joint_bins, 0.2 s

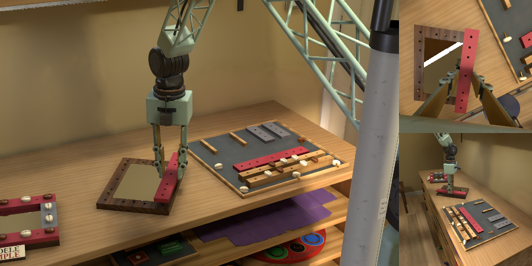R joints -7 51 97 0 32 45, 841 95 851, 0 0 -100, -61 -79 1, 41. Torso joints 159. Camera -496 745 1681, 79 -44 -43, -48 -88 1

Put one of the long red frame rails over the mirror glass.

128 128 128 128 128 128 48 128
